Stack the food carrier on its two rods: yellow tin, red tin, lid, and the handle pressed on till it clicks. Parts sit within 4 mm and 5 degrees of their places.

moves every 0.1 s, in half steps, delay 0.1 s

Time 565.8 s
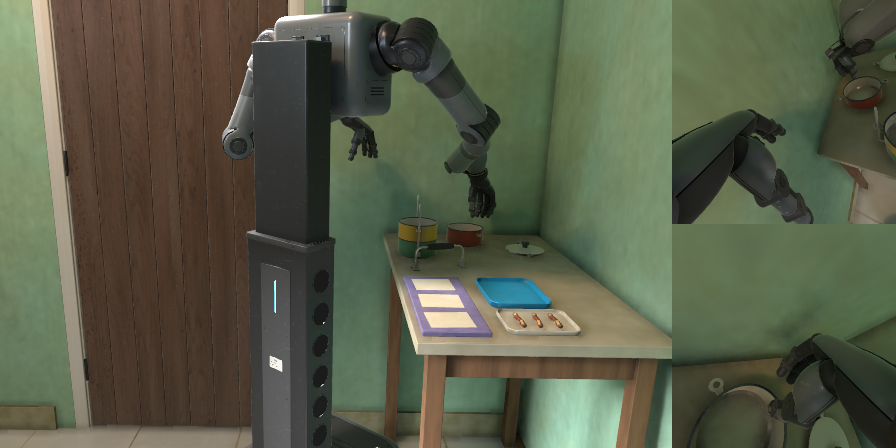C514 R626604731490599489568515572032t516522623i526571625m506571624r485571621e598521636 L526554724500600500437500422096t517513622i529394623m506393625r482393621e431540682

R490548507501500497500r500495500
R495544503t500504500i500495500m500495500r500495500
R498536501t500503500i500495500m500495500r500495500
R500526500t500503500i500495500m500495500r500495500
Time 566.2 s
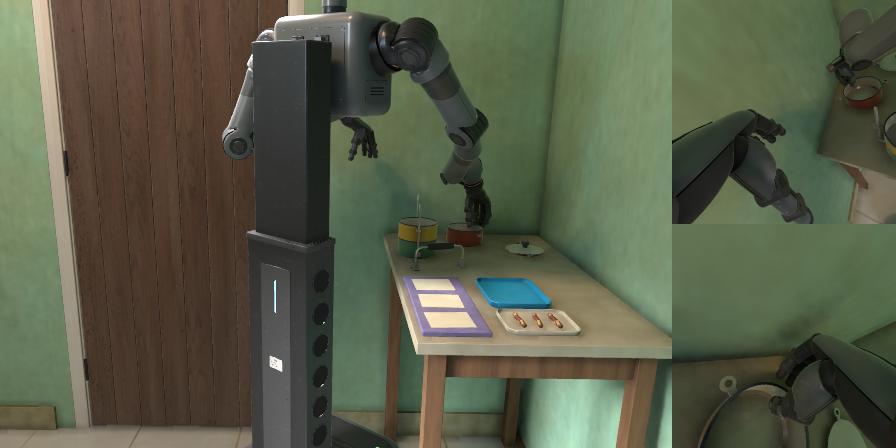C514 R624614733491599489568514572021t517528623i525565625m506565624r486565621e590524642 L526554724500600500437500422096t517513622i529394623m506393625r482393621e431540682

R500516500t500503500i499495500m500495500r500495500
R500508500t500503500i499495500m500495500r500495500
Rt500504500i499495500m500495500r500495500
Rt500504500i499494500m500495500r500495500
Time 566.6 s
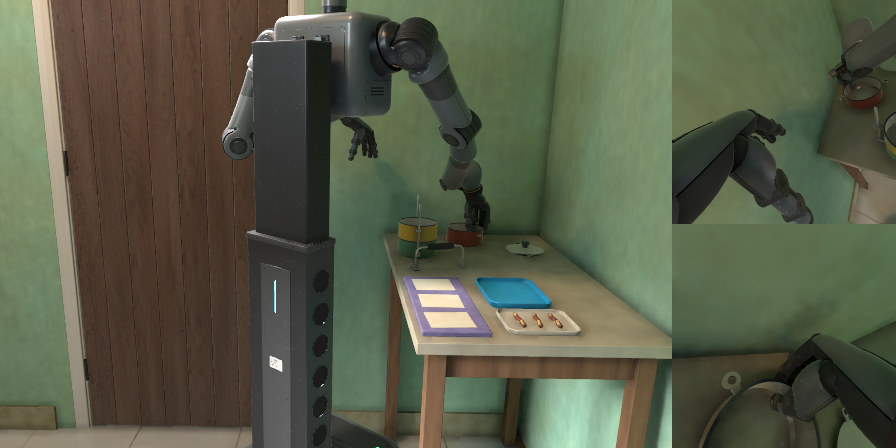C514 R624618733491599489568514572013t517530623i525560625m506560625r486559621e588524644 L526554724500600500437500422096t517513622i529394623m506393625r482393621e431540682

Rt500504500i499494500m500495500r500494500
Rt500504500i499495500m500495500
Rt500504500m500500499
Rt500502500
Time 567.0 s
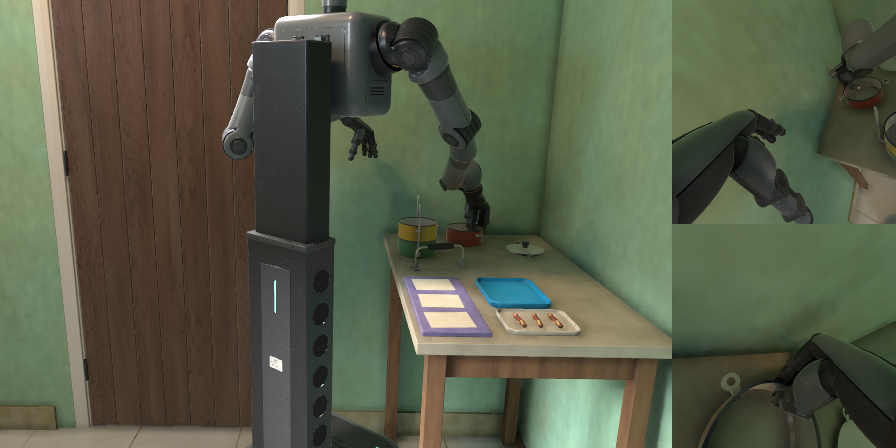C514 R623618733491599490568514572002t517535623i524553625m506554625r487553621e588524644 L526554724500600500437500422096t517513622i529394623m506393625r482393621e431540682

Rt502519493i499488495m500494497r500495500
R500498500t505536481i498477488m500487495
R499488498t508547468i497469481m500483492
R498474497r501491495
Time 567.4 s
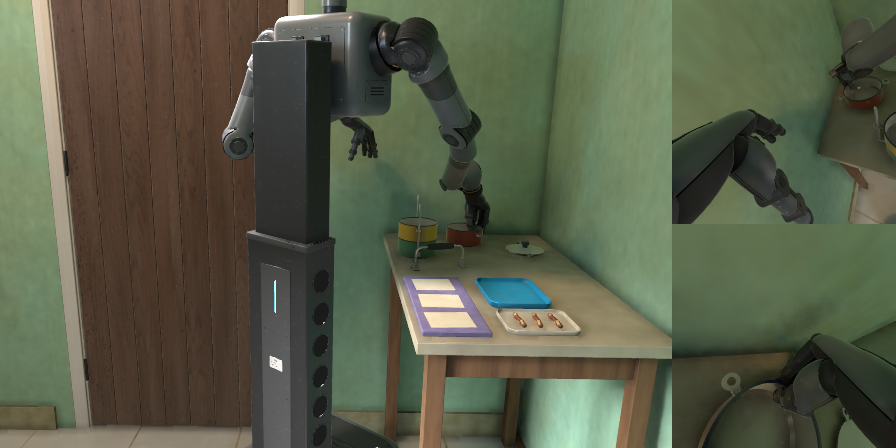C514 R623617733491599489568514572000t517538623i524551625m506553624r487549622e588524644 L526554724500600500437500422096t517513622i529394623m506393625r482393621e431540682

R496452493500504500500t509546468i497469481m500484491e537492465
R491430490501508502500e545490453
R487414480500512500500m500484491r500494497e545490445
R482404473500514500500e541490443
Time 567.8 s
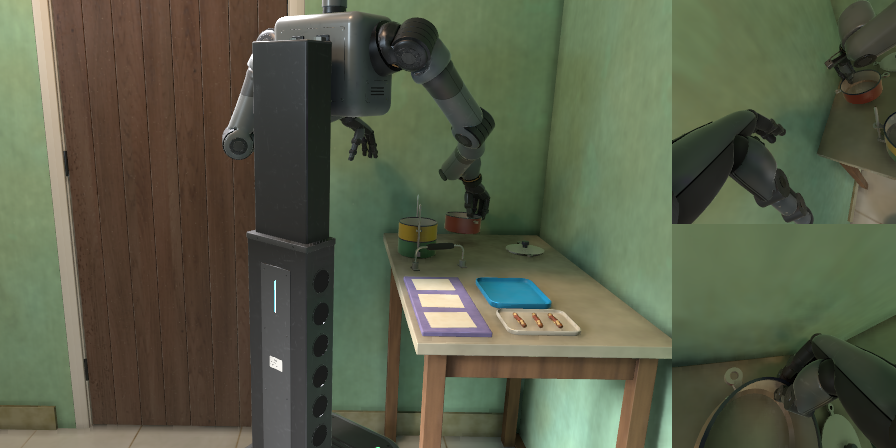C514 R622606731491599491571513570000t516539622i524551625m506552624r487547620e595523636 L526554724500600500437500422096t517513622i529394623m506393625r482393621e431540682

R475402466500516500500e535490445
R470404462498516501500e528490448
R464410454498516501500e521492449
R461414449500516500500e517494450
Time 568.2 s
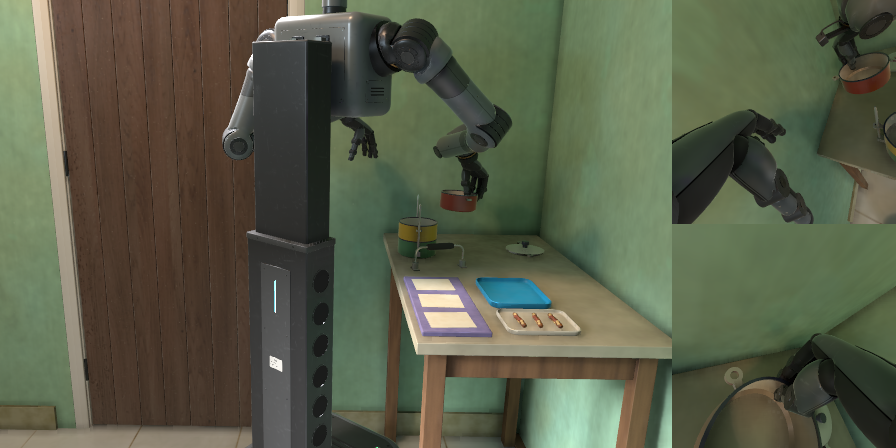C514 R616585724491599493578512561000t516539622i524551625m506552624r487547620e603522624 L526554724500600500437500422096t517513622i529394623m506393625r482393621e431540682

R455424444500516500500e511496452
R450432437498516501500e506498452
R446444430498516501500e501504451
R443456425498516501500e495508450
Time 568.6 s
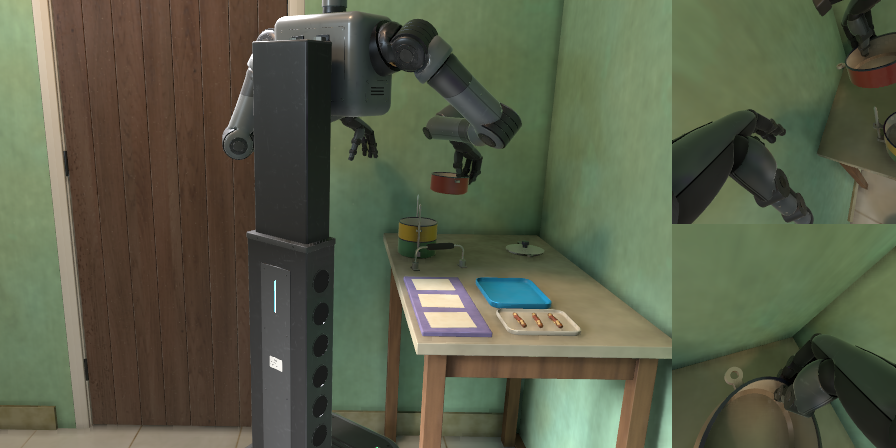C514 R607569712491599495585511551000t516539622i524551625m506552624r487547620e605521613 L526554724500600500437500422096t517513622i529394623m506393625r482393621e431540682

R439472420498516501500e490510449
R438486419500516500500e485512450
R443500425499514498500t511545468i497467480m500483490e483514453
R449510435497512499500e482512462
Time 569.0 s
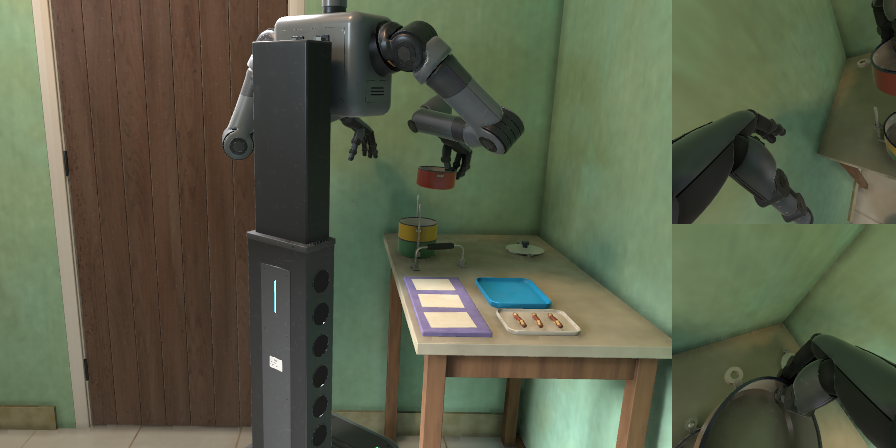C514 R594564695491600497591510541000t516539622i524551625m506552624r487547620e603523601 L526554724500600500437500422096t517513622i529394623m506393625r482393621e431540682

R463512455498508501500
R478510474498504501500
R489506488
Rr500497498
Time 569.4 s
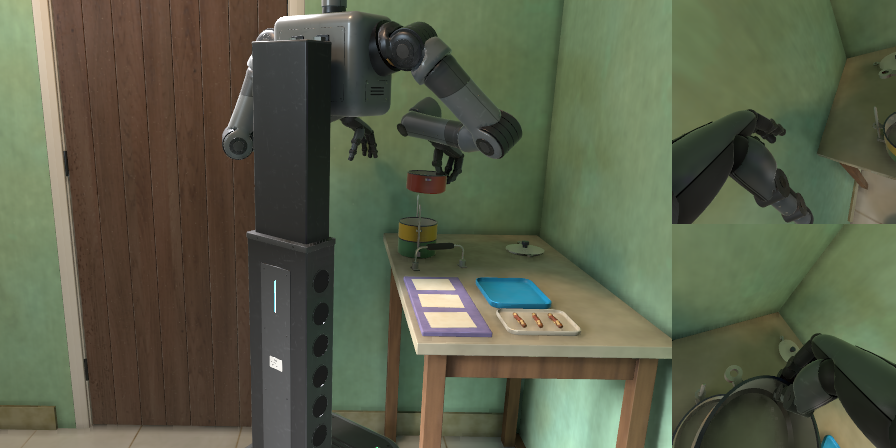C514 R587566687491600497593509537000t517539622i524551625m506551624r488546620e600525595 L526554724500600500437500422096t517513622i529394623m506393625r482393621e431540682

R500500500
hold
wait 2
R496502505
R493506512500500500500
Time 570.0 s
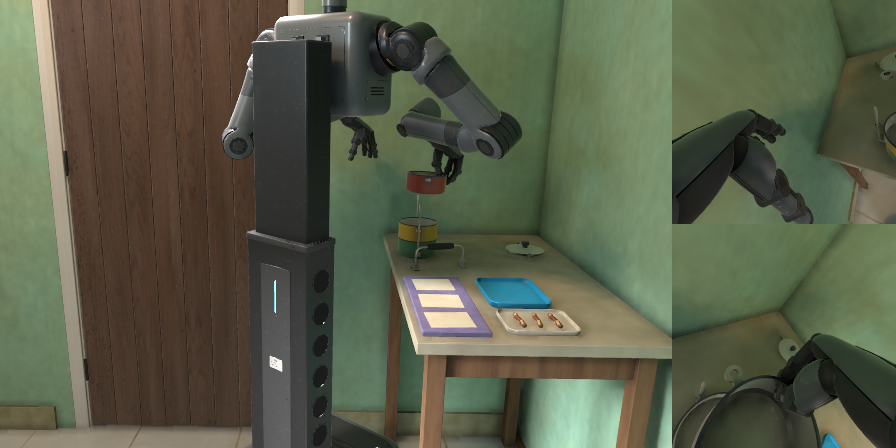C514 R587567686491600497592510537000t517539622i524551625m506552624r487546620e600525595 L526554724500600500437500422096t517513622i529394623m506393625r482393621e431540682

R488514518502500499500
R486522522502500496500r500498499
R486538522504498495500
R490550517
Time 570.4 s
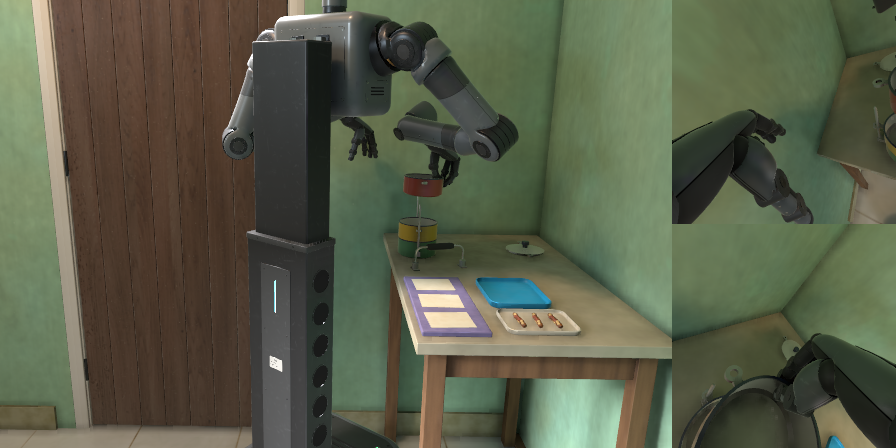C514 R584571690493600498593507537000t517539622i524551625m506552624r487546620e598528599 L526554724500600500437500422096t517513622i529394623m506393625r482393621e431540682

R493560507
R498560501e493508500
R500556500e496504501
R502548499e494504499
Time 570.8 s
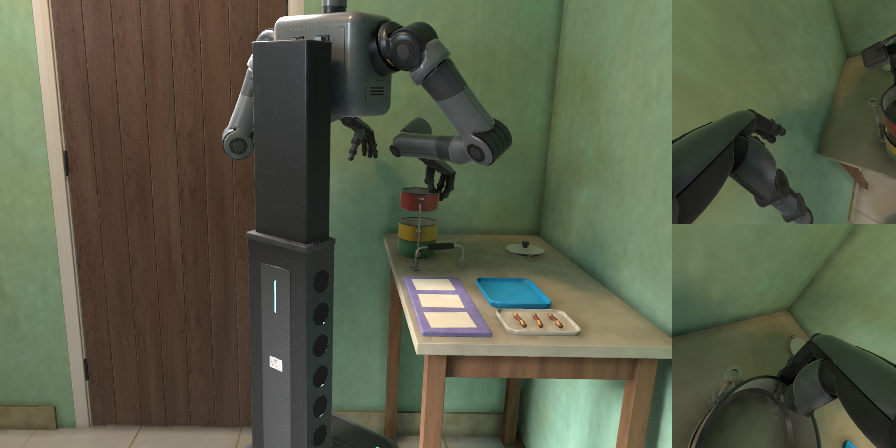C514 R583582692494600498592506538000t517539622i524551625m506552624r487546620e596530599 L526554724500600500437500422096t517513622i529394623m506393625r482393621e431540682

R500538500e493506500
R500530500e496506501
R500518500t509545469m500483489e497502499
R501508502
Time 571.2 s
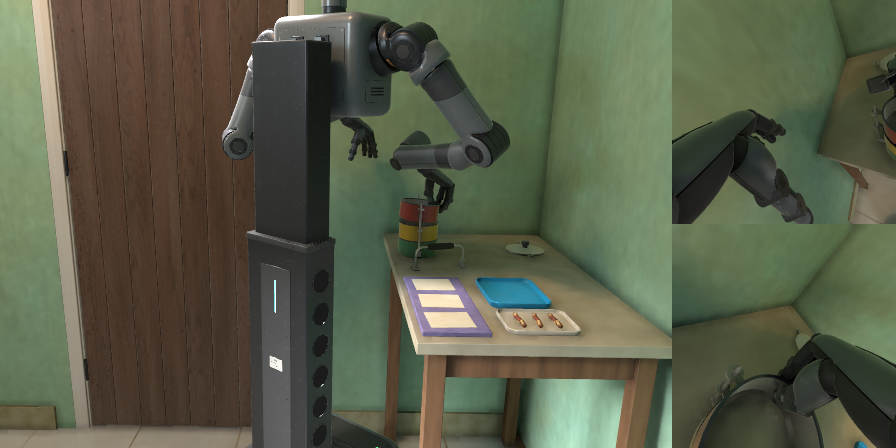C514 R583591692494600498592507538000t517539622i524551625m506552624r487547620e595531599 L526554724500600500437500422096t517513622i529394623m506393625r482393621e431540682

R500502500
hold
hold
hold
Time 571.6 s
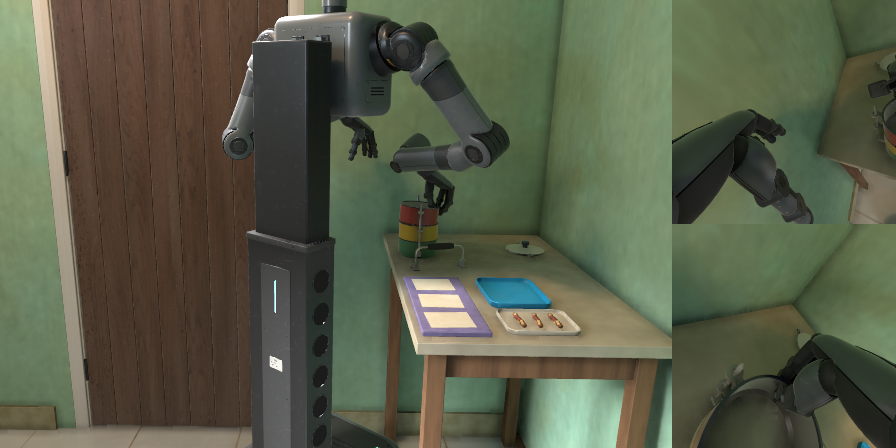C514 R583592692494600499592506538000t517539622i524551625m506552624r487547620e594531599 L526554724500600500437500422096t517513622i529394623m506393625r482393621e431540682

R502500499500500500500
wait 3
R500496500
R500492500t510545469i497467479m500482488r500498500
R500490500501500497500
R500488500501500494500
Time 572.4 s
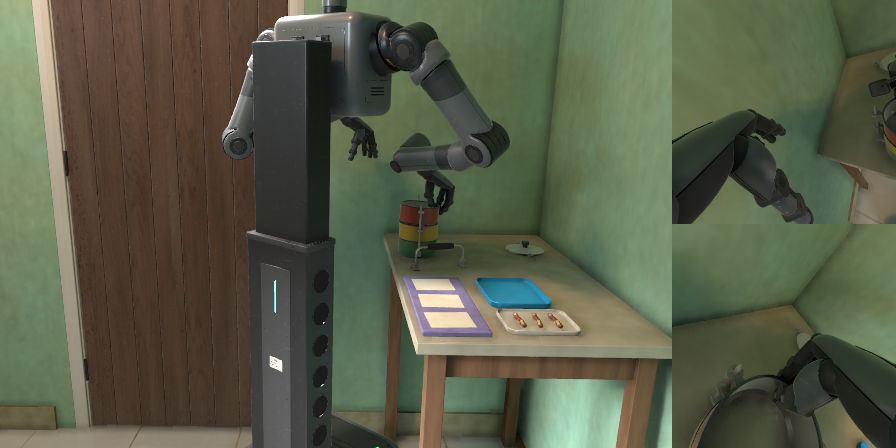C514 R584591692494600499592506538000t517539622i524551625m506552624r487547620e595531599 L526554724500600500437500422096t517513622i529394623m506393625r482393621e431540682

R497492499501500494500
R497498499501500494500
R499506498501502494500
R500508500
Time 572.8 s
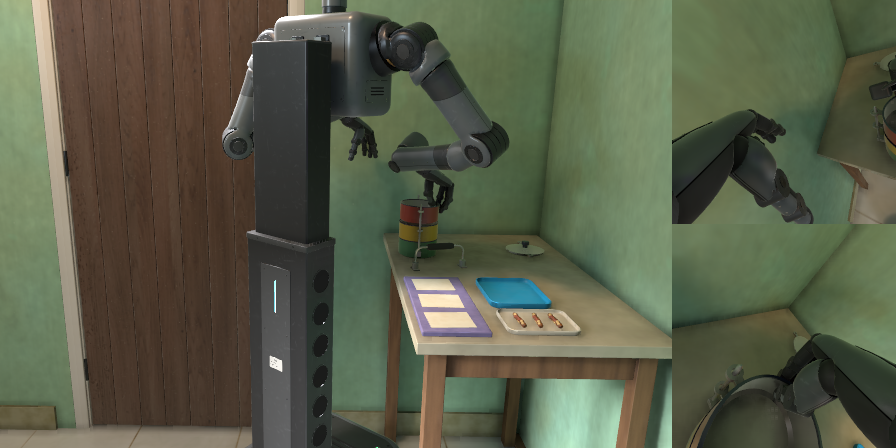C514 R584590692498600500593502538000t517539622i524551625m506552624r487547621e594531599 L526554724500600500437500422096t517513622i529394623m506393625r482393621e431540682

R500508500
R500506500
hold
hold
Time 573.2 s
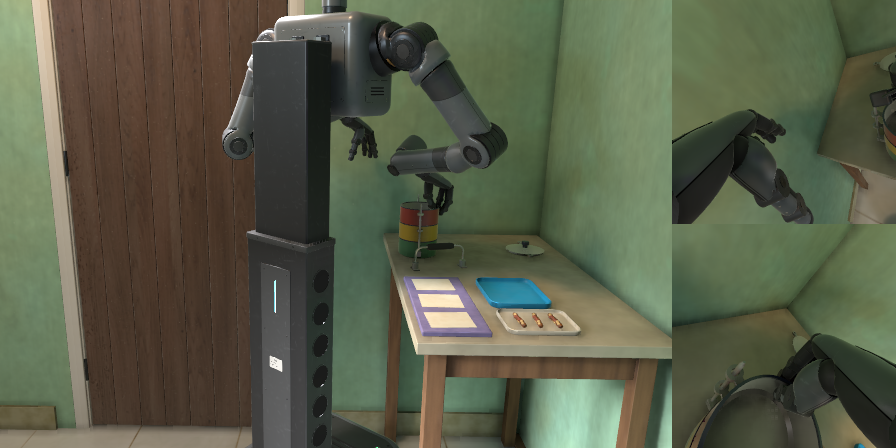C514 R584592692500600500593500537000t517539622i524551625m506552624r487547621e594531600 L526554724500600500437500422096t517513622i529394623m506393625r482393621e431540682

R500498500t507536480i498474486m500486492
R500496500t502513495i499491496m500495497r500499500
R500494500t500499500i500501500m500501500r500501500
R500494500t500499500i500501500r500502500
R500486500t500499500i500502500m500502500r500503500
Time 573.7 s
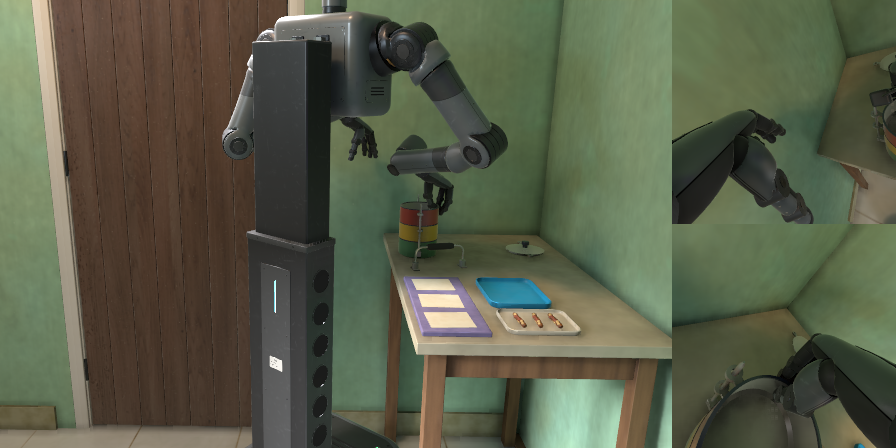C514 R584591692500600500593500537000t517537623i524552625m506552624r487547621e594531600 L526554724500600500437500422096t517513622i529394623m506393625r482393621e431540682

R500474500t500499500i500502500m500502500r500503500
R499454498t500496500i501507500m500506500r499507500
R497438499t500489500i501513499m500512500r499516500e514488503
R500428500t500486500i502516499m500515500r498520500e518486505
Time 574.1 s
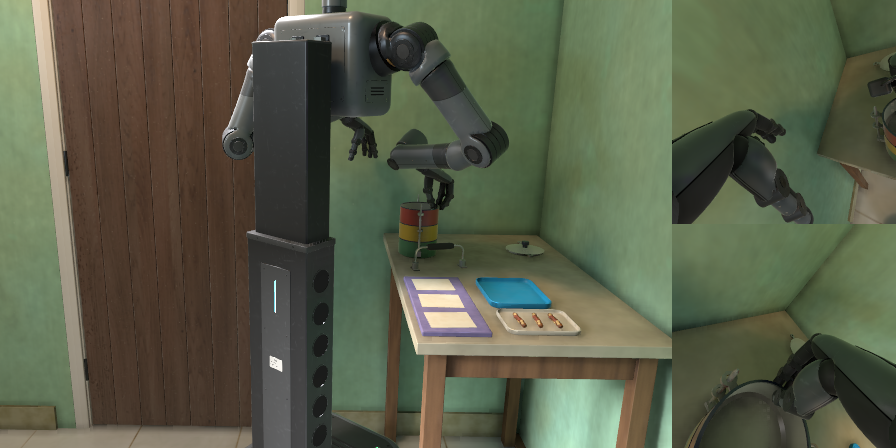C514 R584586692500600500593500537004t517535623i524556625m506556624r487551621e594531599 L526554724500600500437500422096t517513622i529394623m506393625r482393621e431540682

R501430502t500490500
R500448500t500496500i501506500
R500466500
R500484500
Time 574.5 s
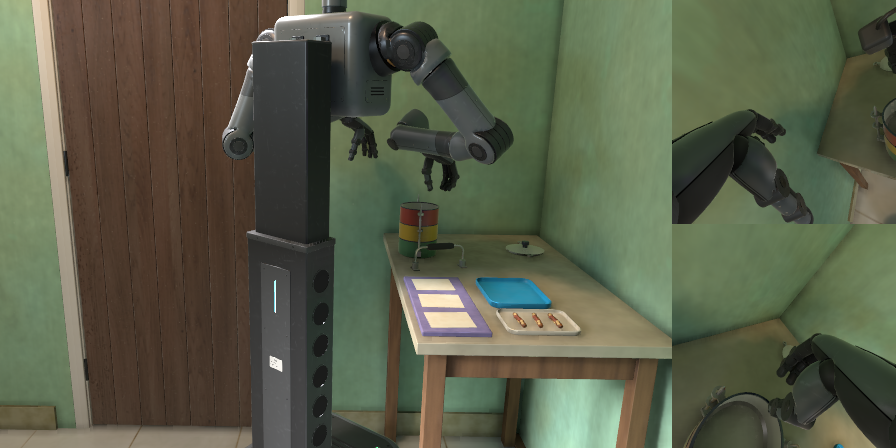C514 R584571692500600500593500537031t517523623i526571624m506570624r485571621e597529600 L526554724500600500437500422096t517513622i529394623m506393625r482393621e431540682

hold
hold
R510504501500498500500t500496500i500503500m500504500r500504500
R523510502500494500500i500504500
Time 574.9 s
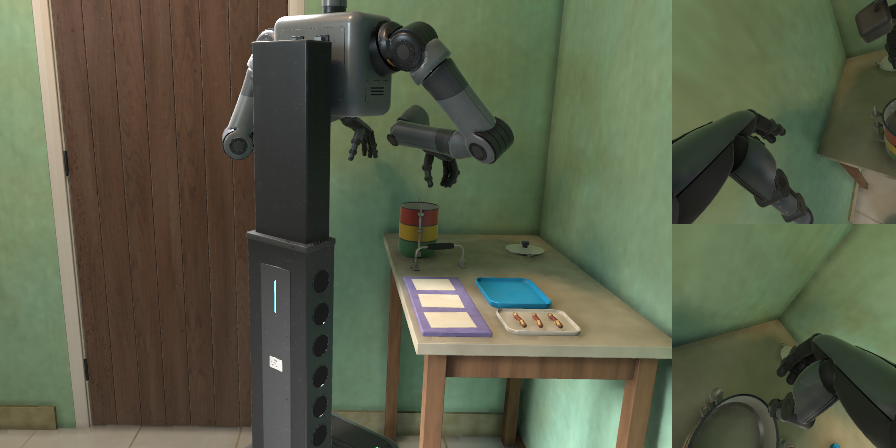C514 R584570692500600500593500537031t517523623i526571624m506571624r485571621e597529600 L526554724500600500437500422096t517513622i529394623m506393625r482393621e431540682

R543520500500490500500m500504500
R560528500500488500500
R578532501500484500500e529464471
R590536502500482500500e531458472
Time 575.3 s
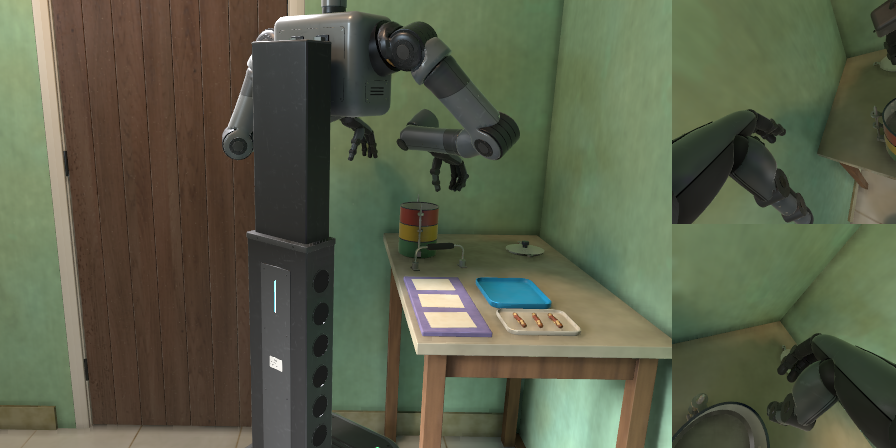C514 R592574692500600500590500543039t517519623i526575624m506575624r485575621e600525596 L526554724500600500437500422096t517513622i529394623m506393625r482393621e431540682

R594538504502482499500e528462477
R593538502502482499500
R592538503500480500500
R592538503500480500500
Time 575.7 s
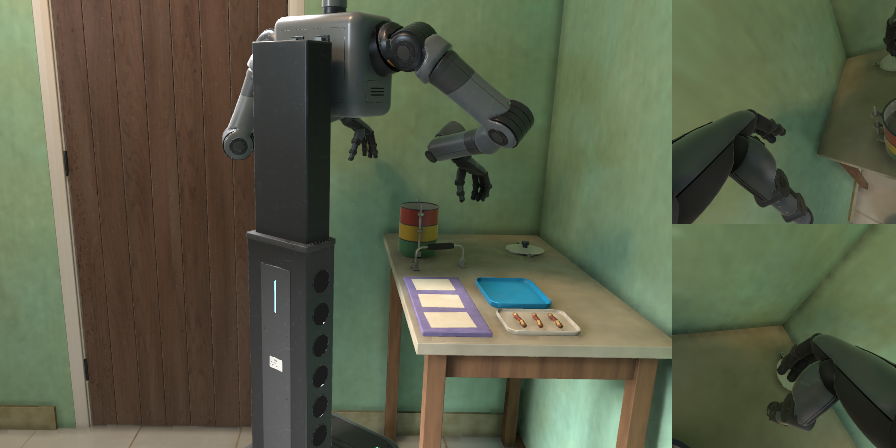C514 R614583693500600499583500556039t517519623i526575624m506575624r485575621e607516591 L526554724500600500437500422096t517513622i529394623m506393625r482393621e431540682

R592538503502482499500
R593540502502482499500
R593538502503482501500e514484517
R592538503500480500500
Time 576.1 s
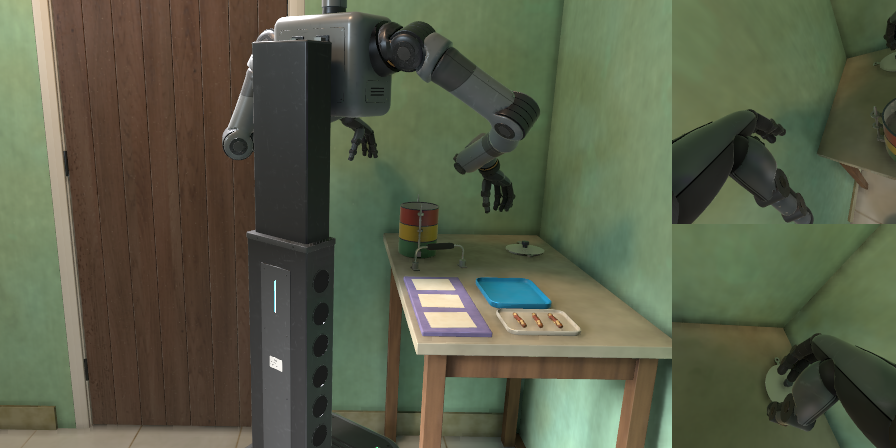C514 R631590693500600499575500566040t517519623i526575624m506575624r485575621e609513592 L526554724500600500437500422096t517513622i529394623m506393625r482393621e431540682

R592538503500480500500
R587540504502482499500
R580536504502484499500
R569528502500486500500
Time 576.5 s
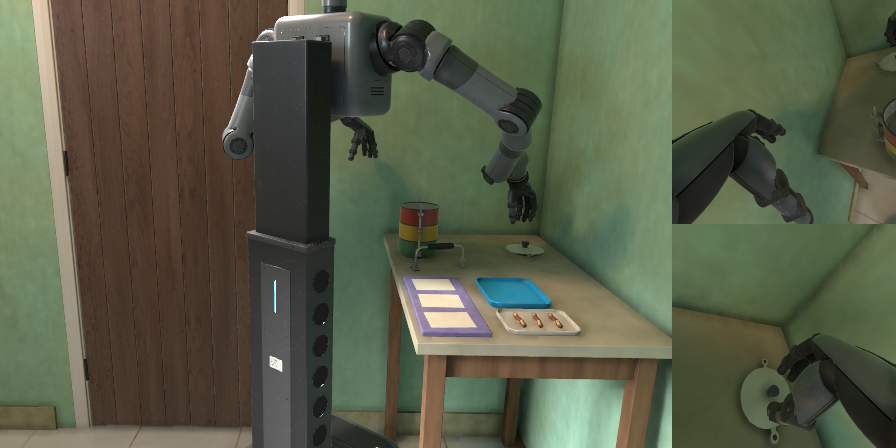C514 R651599694500600499565500576040t517519623i526575624m506575624r485575621e612511599 L526554724500600500437500422096t517513622i529394623m506393625r482393621e431540682

R550518503500490500500
R530512502501494497500
R513506501
hold
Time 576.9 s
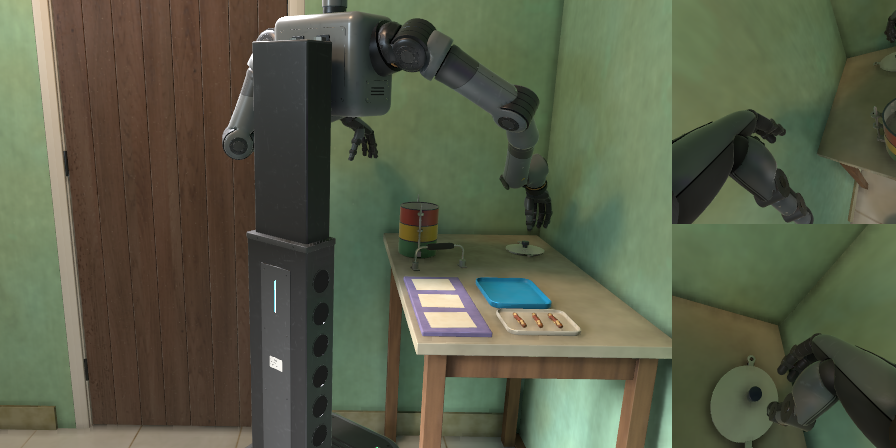C514 R662604694500600500558500581040t517519623i526575624m506575624r485575621e613510606 L526554724500600500437500422096t517513622i529394623m506393625r482393621e431540682

R500498500500500500500
hold
hold
R498504501
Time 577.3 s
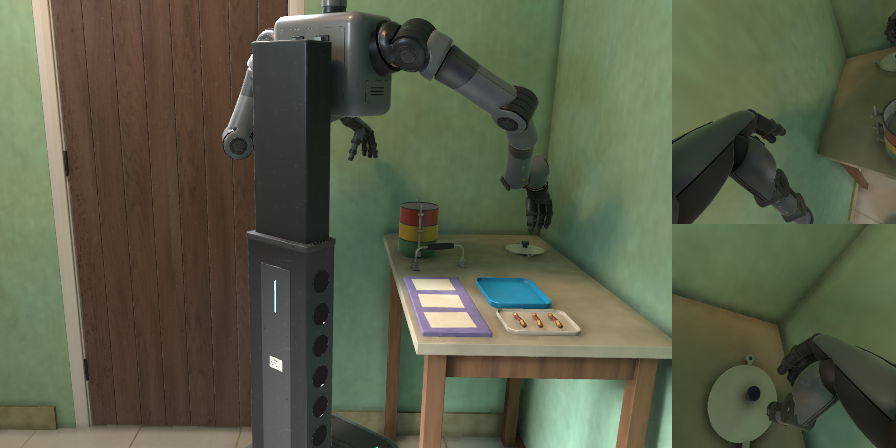C514 R662604694500600500558500582040t517519623i526575624m506575624r485575621e613510607 L526554724500600500437500422096t517513622i529394623m506393625r482393621e431540682

R492510503
R487518506
R482526510
R480536509
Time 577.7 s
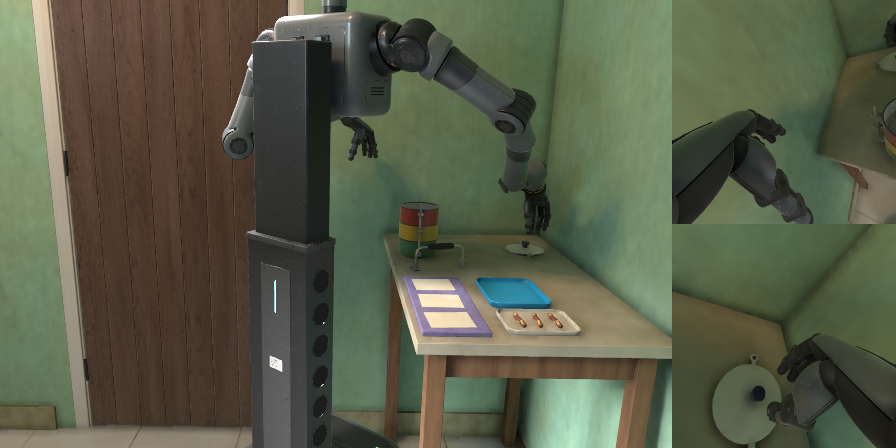C514 R660608696500600500558500582040t517519623i526575624m506575624r485575621e611513608 L526554724500600500437500422096t517513622i529394623m506393625r482393621e431540682

R481540508500498500500t500502500i500498500m500498500r500497500
R487538506t500505500i500496500m500496500r500495500
R493530504i500496500m500496500
R497522499i500496500m500496500r500495500
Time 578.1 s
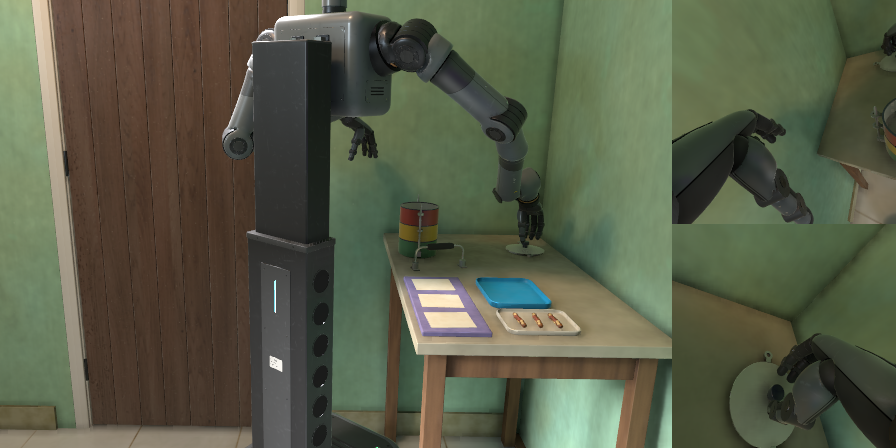C514 R657616697500600500557500582032t517523623i526572624m506572624r485571621e607518612 L526554724500600500437500422096t517513622i529394623m506393625r482393621e431540682

R499514498t500503500i500496500m500496500r500495500
R500506500i500496500m500496500r500495500
Rt500503500i500496500m500496500r500495500
Rt500503500i500496500m500496500r500495500
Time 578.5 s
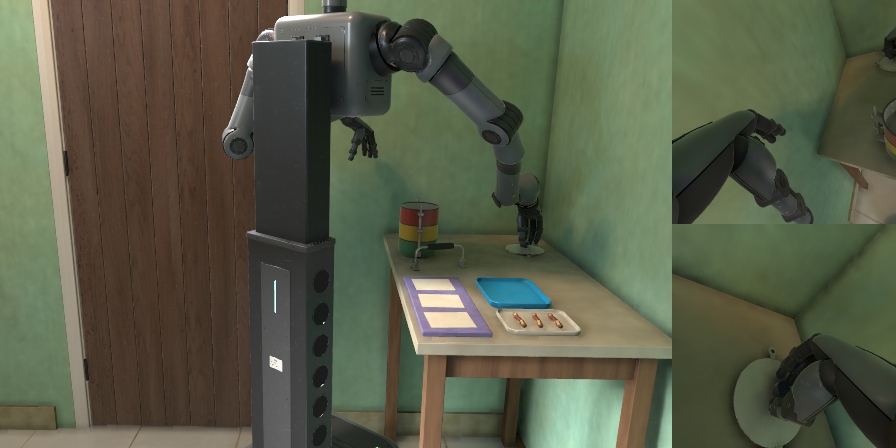C514 R657618697500600500557500582025t517525623i525567624m506567624r486565621e606519614 L526554724500600500437500422096t517513622i529394623m506393625r482393621e431540682

Ri500496500m500496500r500495500
Rt500503500i500496500m500496500r500495500
Rt500503500i500496500m500496500r500495500
Rt500504500i500496500m500498500r500495500
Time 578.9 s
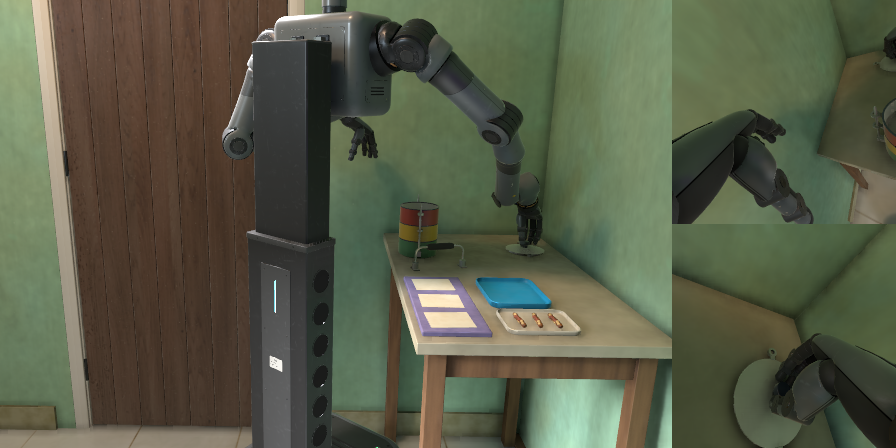C514 R657617697500600500557500582018t517528623i525562625m506563625r486559621e606519614 L526554724500600500437500422096t517513622i529394623m506393625r482393621e431540682

Rt500499500i500495500m500501500r500495500
Ri500495500r500495500
Rt500504499i500499499m500498499r500501500
Rt501512497i500497498m500496499r500502500
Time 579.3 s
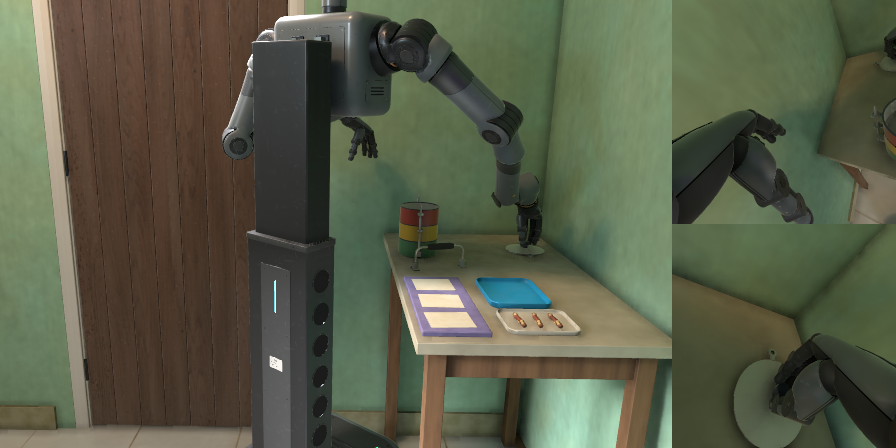C514 R657617697500600500557500582018t517527623i525559625m506564624r487554621e606519614 L526554724500600500437500422096t517513622i529394623m506393625r482393621e431540682

R497490499t501512498i500498499
R492476498t501508498
R483456497t500508498i500496499m500495498e520476462
R475438495t500509498i500495498
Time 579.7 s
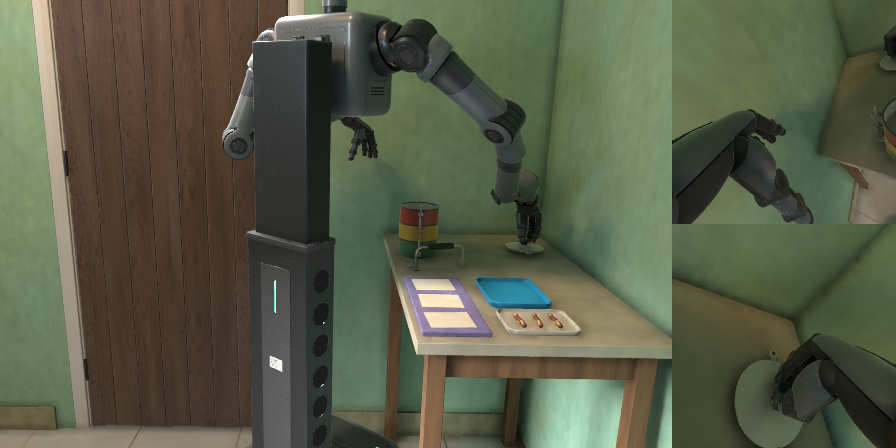C514 R656614697500600500557500582015t517530623i525560625m506564625r487556621e607518611 L526554724500600500437500422096t517513622i529394623m506393625r482393621e431540682

R462424494t501511497i500494498m500494498
R448418494t501512497
R437420492t502514496i500494498m500493498
R432424493m500493497
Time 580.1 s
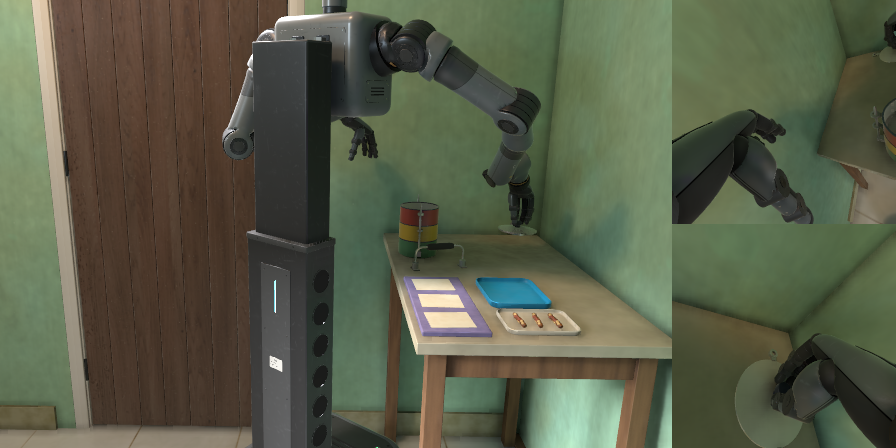C514 R647598696501600500557500582014t517531623i525559624m506564625r487556621e612511600 L526554724500600500437500422096t517513622i529394623m506393625r482393621e431540682

R427432491i499493498m500492497r500499500
R421436490t501514496e507470467
R417442491
R414448490
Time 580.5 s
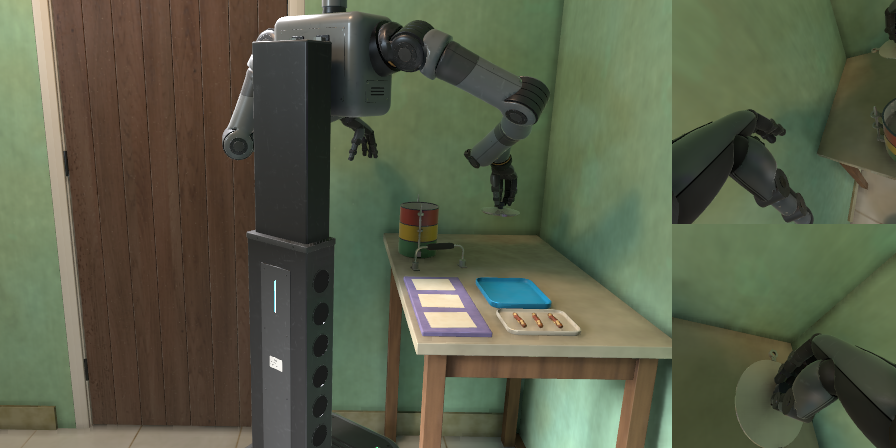C514 R631583694501600500557499582013t517531623i525559624m506563625r487555621e613505590 L526554724500600500437500422096t517513622i529394623m506393625r482393621e431540682

R411454490
R408458489
R406464489
R403470488e496508498
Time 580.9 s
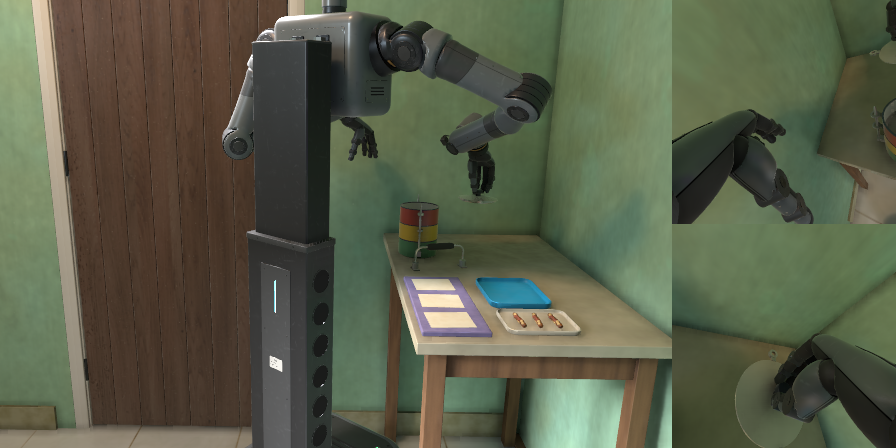C514 R612573692501600500557499582013t517531623i525558624m506564625r487555621e612503585 L526554724500600500437500422096t517513622i529394623m506393625r482393621e431540682

R401476489
R401480489
R398488489
R398496489498498501500
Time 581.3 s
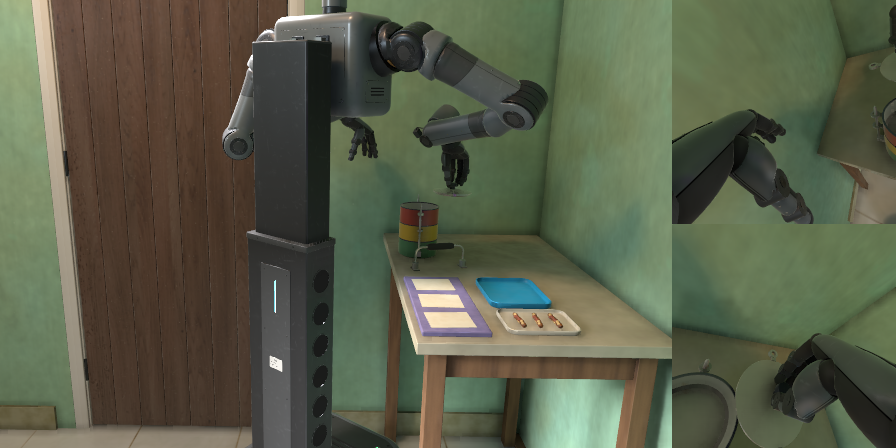C514 R591568689501600500557499582013t517531623i525558624m506564625r487555621e610507585 L526554724500600500437500422096t517513622i529394623m506393625r482393621e431540682

R408500489
R421502490
R444502492e485526517
R466502496
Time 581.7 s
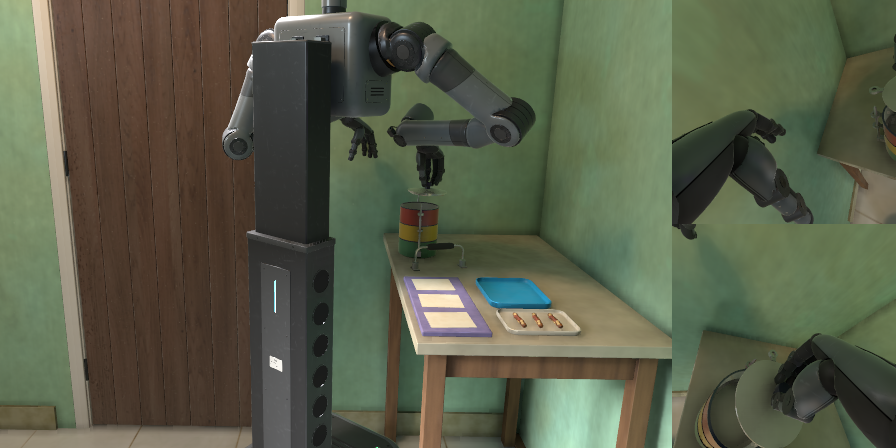C514 R572568687500600500557500582013t517531623i525558624m506564625r487555621e605517589 L526554724500600500437500422096t517513622i529394623m506393625r482393621e431540682

R484502498
hold
Rt502514496m500491496
hold
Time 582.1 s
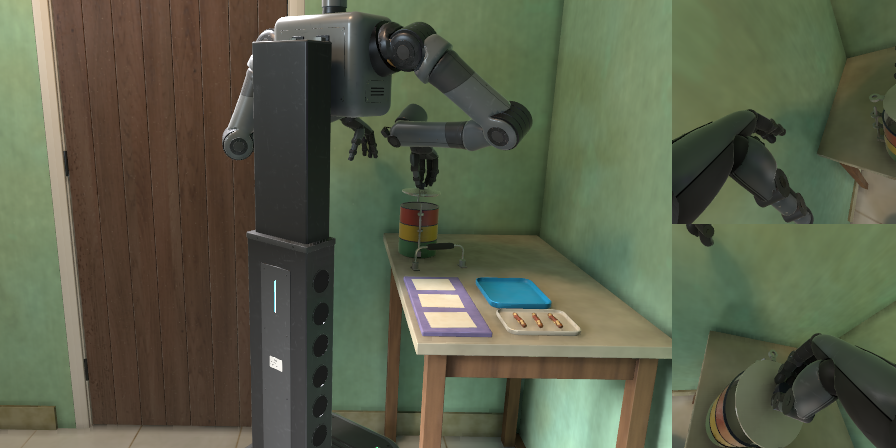C514 R569568686500600500557500582013t517531623i525558624m506563625r487555621e604519590 L526554724500600500437500422096t517513622i529394623m506393625r482393621e431540682

hold
R498500501
R498504501
R497508499502498499500
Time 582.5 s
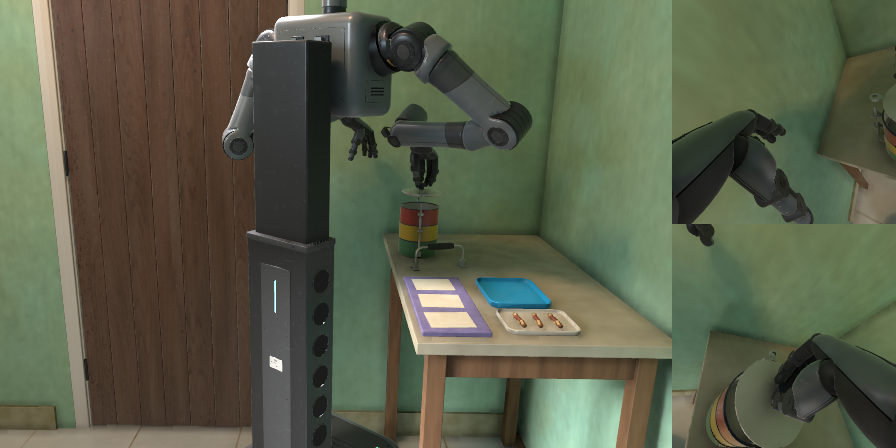C514 R569569687500600500557500582013t517531623i525558624m506563625r487555621e604519590 L526554724500600500437500422096t517513622i529394623m506393625r482393621e431540682

R496510501502496496500
R496514501504496495500
R496518501
R497522499502498499500
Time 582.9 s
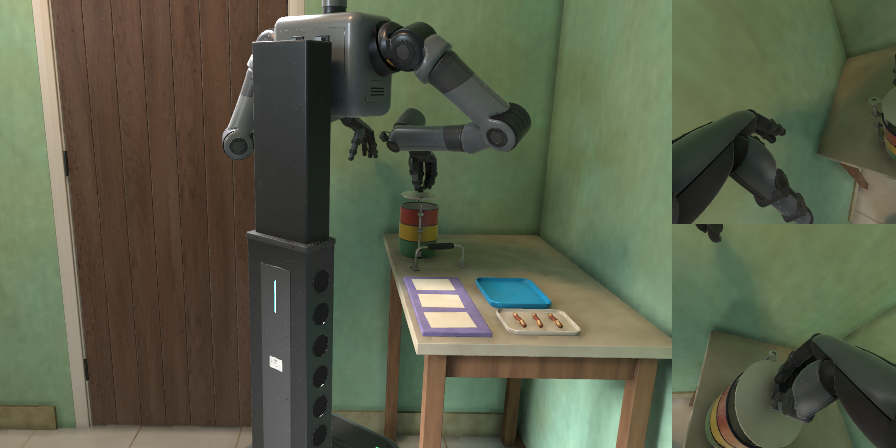C514 R568571687502600502555497584013t517531623i525558624m506563625r487555621e603520590 L526554724500600500437500422096t517513622i529394623m506393625r482393621e431540682

R498524501502498499500
R500522500
R500522500
R500518500
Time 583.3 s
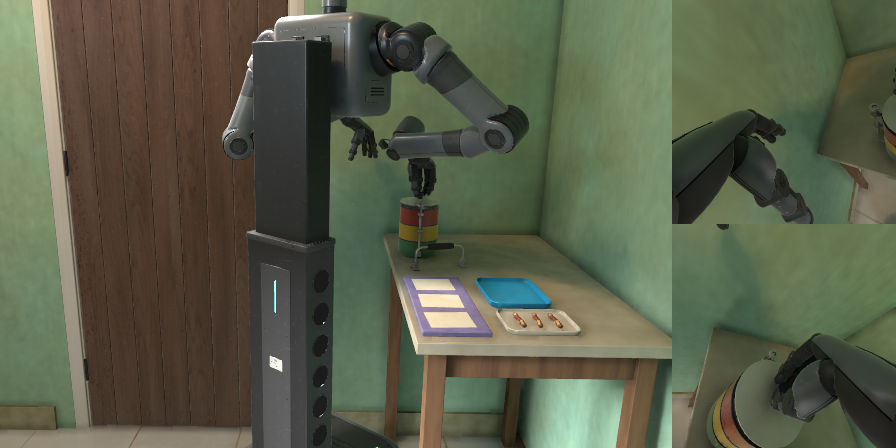C514 R568576687503600502554496584013t517531623i525558624m506563625r487555621e602521589 L526554724500600500437500422096t517513622i529394623m506393625r482393621e431540682

R500516500
R500510500
R500506500
hold
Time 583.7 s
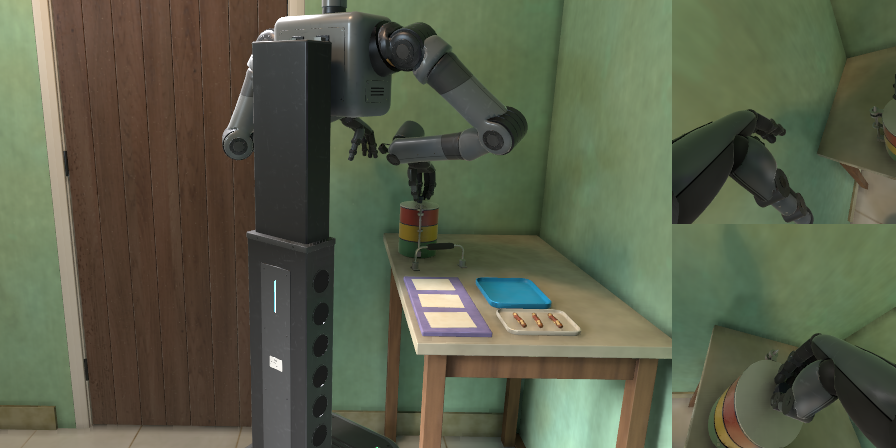C514 R568579687503600503554496584013t517531623i525558624m506563625r487555621e601522589 L526554724500600500437500422096t517513622i529394623m506393625r482393621e431540682

hold
R500502500t501507498i500497499m500495498
R500500500t500499500i500499500m500499500
R500498500i500501500m500501500r500501500
R500496500t500499500i500502500m500502500r500502500
R500490500t500499500i500503500m500503500r500503500
R500484500t500498500i500503500m500503500r500504500e508492504
